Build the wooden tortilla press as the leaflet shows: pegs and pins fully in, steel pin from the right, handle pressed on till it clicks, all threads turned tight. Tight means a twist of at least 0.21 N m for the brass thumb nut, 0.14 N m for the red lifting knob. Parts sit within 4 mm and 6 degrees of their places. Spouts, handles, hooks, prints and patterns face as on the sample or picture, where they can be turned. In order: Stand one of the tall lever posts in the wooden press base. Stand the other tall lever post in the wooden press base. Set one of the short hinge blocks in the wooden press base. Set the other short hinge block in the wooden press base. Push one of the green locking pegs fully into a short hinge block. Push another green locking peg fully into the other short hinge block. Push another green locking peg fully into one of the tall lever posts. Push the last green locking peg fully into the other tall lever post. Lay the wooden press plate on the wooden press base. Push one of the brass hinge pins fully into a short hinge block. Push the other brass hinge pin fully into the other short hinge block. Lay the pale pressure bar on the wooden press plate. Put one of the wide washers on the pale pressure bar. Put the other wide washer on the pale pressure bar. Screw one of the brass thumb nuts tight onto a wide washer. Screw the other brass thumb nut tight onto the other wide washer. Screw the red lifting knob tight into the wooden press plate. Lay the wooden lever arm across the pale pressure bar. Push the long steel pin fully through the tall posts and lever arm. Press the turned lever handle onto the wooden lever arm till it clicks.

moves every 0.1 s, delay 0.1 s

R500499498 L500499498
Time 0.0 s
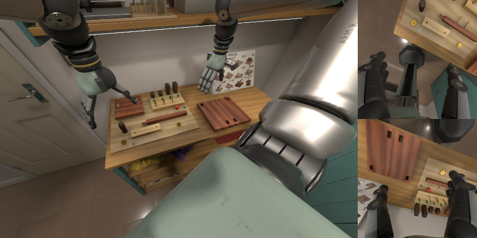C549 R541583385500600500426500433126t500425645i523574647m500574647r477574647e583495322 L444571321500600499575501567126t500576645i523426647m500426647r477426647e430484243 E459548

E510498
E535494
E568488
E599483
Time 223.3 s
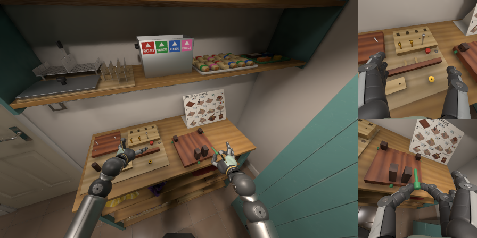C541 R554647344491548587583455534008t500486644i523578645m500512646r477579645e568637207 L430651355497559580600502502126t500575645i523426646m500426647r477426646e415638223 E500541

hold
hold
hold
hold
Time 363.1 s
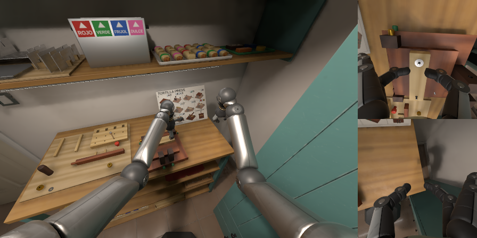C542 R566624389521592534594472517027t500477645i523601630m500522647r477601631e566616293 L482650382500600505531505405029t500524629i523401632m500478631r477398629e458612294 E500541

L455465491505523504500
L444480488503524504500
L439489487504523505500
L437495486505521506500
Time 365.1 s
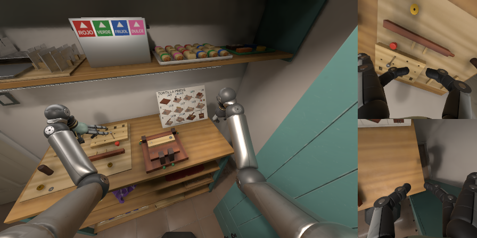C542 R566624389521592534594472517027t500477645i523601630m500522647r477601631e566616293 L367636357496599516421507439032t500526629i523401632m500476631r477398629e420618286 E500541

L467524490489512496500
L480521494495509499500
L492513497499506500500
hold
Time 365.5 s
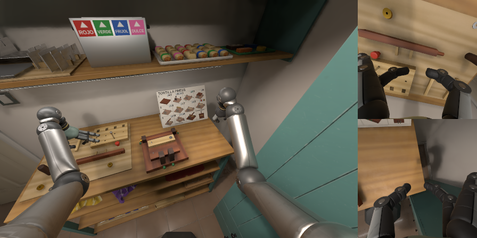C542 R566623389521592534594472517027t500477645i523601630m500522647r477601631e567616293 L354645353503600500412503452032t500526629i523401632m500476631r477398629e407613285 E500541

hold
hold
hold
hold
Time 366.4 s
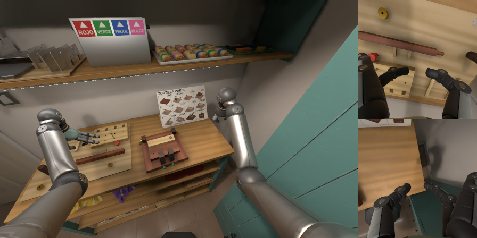C542 R566623389521592534594472517027t500477645i523601630m500522647r477601631e566616293 L353647353503600500411503454032t500526629i523401632m500476631r477398629e406613285 E500541

hold
B499500506
B496498520
L501499498 B492496538
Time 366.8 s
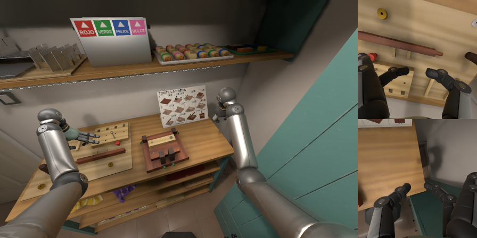C542 R566624389521592534594472517027t500477645i523601630m500522647r477601631e567616293 L353647353503600500411503454032t500526629i523401632m500476631r477398629e406613286 E500541

B489495553
B488495559
B488495557
B490496547
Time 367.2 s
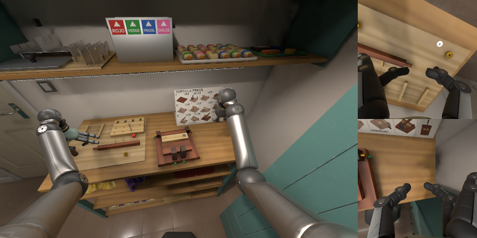C542 R566623389521592534594472517027t500477645i523601630m500522647r477601631e568616293 L353647353503600501411503454032t500526629i523401632m500476631r477398629e408613288 E500541

B494497530
B498499512
hold
hold
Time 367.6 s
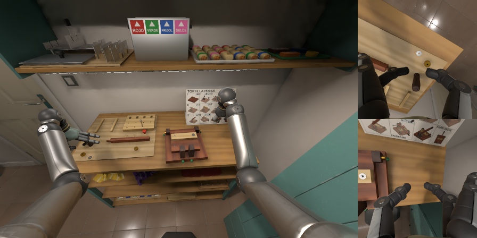C542 R567623390521592534594472517027t500477645i523601630m500522647r477601631e567616294 L353647353503600501411503454032t500526629i523401632m500476631r477398629e406613286 E500541

hold
hold
hold
hold
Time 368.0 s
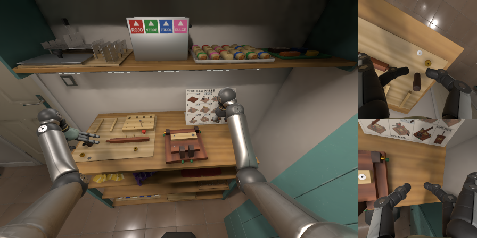C542 R566623389521592534594472517027t500477645i523601630m500522647r477601631e567616293 L353647353503600501411503454032t500526629i523401632m500476631r477398629e406613285 E500541

hold
L501509499
L501521498
L501538498
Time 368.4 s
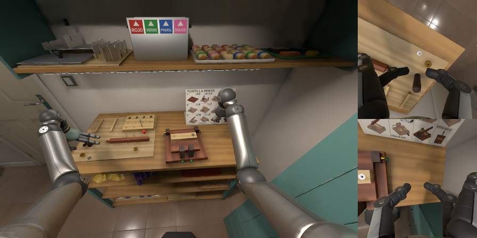C542 R566623389521592534594472517027t500477645i523601630m500522647r477601631e566616293 L353650353503600500411503454032t500526629i523401632m500476631r477398629e406613285 E500541

L501548498501500501500
L501542498
L501527498
L501513499
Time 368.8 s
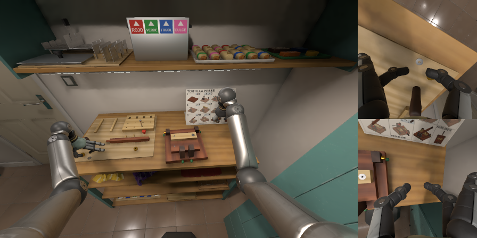C542 R566623389521592534594472517027t500477645i523601630m500522647r477601631e567616293 L353667353503600501411503454032t500526629i523401632m500476631r477398629e406617281 E500541

hold
hold
hold
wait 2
L501502499
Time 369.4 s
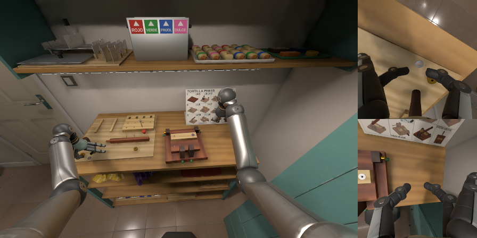C542 R566623389521592534594472517027t500477645i523601630m500522647r477601631e566616293 L353670353502600501411503454032t500526629i523401632m500476631r477398629e406617280 E500541

L500506499
L498510500
L498513500
L498512500
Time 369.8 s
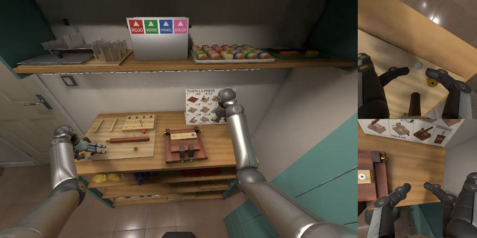C542 R566623389521592534594472517027t500477645i523601630m500522647r477601631e566616293 L352673353502600501411503454032t500526629i523401632m500476631r477398629e405617280 E500541

L499508500
L500503500
hold
hold
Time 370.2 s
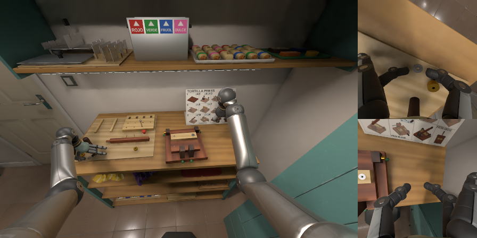C542 R566623389521592534594472517027t500477645i523601630m500522647r477601631e566616293 L352677353502600501411503454032t500526629i523401632m500476631r477398629e403616280 E500541

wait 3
L501500498
L501503498
L501504499
L501504499
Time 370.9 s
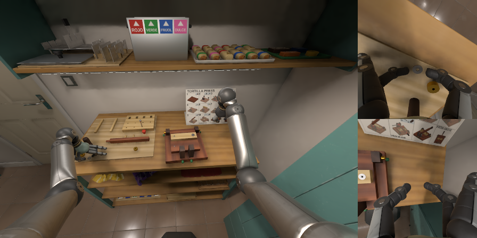C542 R566623389521592534594472517027t500477645i523601630m500522647r477601631e566616293 L351678353502600501411503454032t500526629i523401632m500476631r477398629e403616280 E500541

L501498498
L502498498
hold
hold
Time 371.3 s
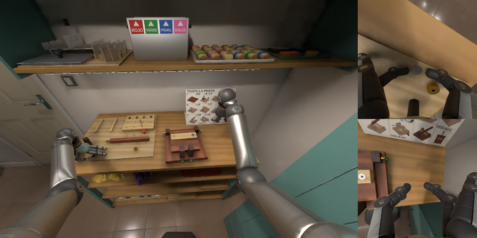C542 R566623389521592534594472517027t500477645i523601630m500522647r477601631e566616294 L351678353502600501411503454032t500525629i523401632m500476631r477398629e403616280 E500541

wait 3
L501499499
hold
L501500499
hold
hold
Lt500495501m500504500
Lt500494501m500505500
Lm500505500
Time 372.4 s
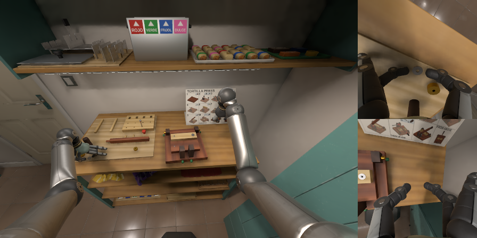C542 R566623389521592534594472517027t500477645i523601630m500522647r477601631e566616294 L351679353502600501411502454031t500525629i523401632m500477631r477398629e403616280 E500541

Li500496497m500505500
Lt500498500m500505500
Lt500498500m500505500
Lt500497500m500505500
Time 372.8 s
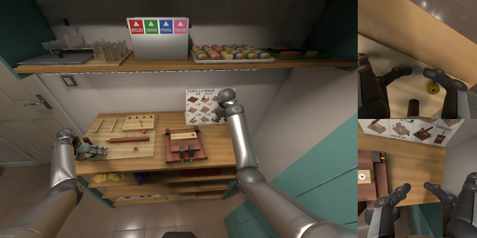C542 R566623389521592534594472517027t500477645i523601630m500522647r477601631e566616294 L351678353502600501411502454019t500520629i523399631m500483631r477398629e403616280 E500541

Lt500497500m500505500
Lt500496500m500505500
Lt500500499i500501501m500503498
Lt500498498i500504504m500506496r500504504
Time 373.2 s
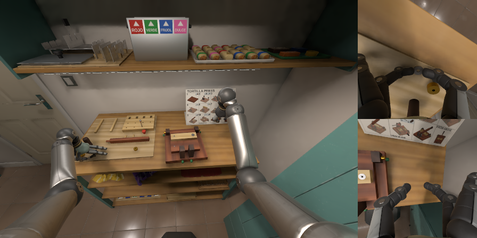C542 R566623389521592534594472517027t500477645i523601630m500522647r477601631e566616294 L351678353502600501411502454015t500519629i523397629m500487632r477398629e403616280 E500541

Li500506505r500506505
Lt500496499i500507506m500506497r500506505
Lt500496499i500506505r500506505
Lr500506505
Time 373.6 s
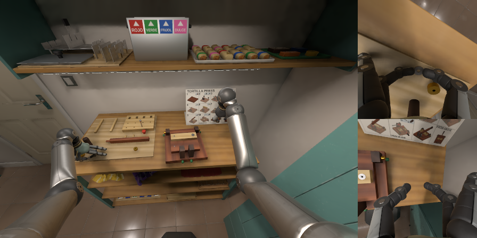C542 R566623389521592534594472517027t500477645i523601630m500522647r477601631e566616294 L351679353502600501411502454014t500519629i523403634m500487631r477402633e403616280 E500541

L501500499i500504503r500506505
hold
L501497498t500494497i500504503m500509496r500504503
L501494498t500493497i500505503m500510495r500505503
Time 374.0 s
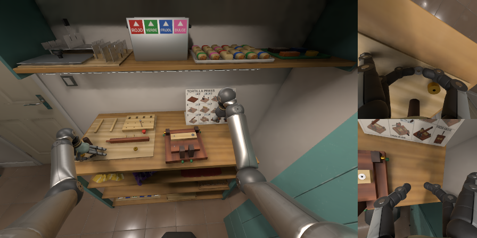C542 R566623389521592534594472517027t500477645i523601630m500522647r477601631e566616294 L351678353503600502411503454014t500519629i523405636m500487631r477405636e403616280 E500541

L501492498i500504503r500504503
L500490499i500503502r500503502
L501489499t500493496i500504503r500504503
L501488499i500502501r500502501
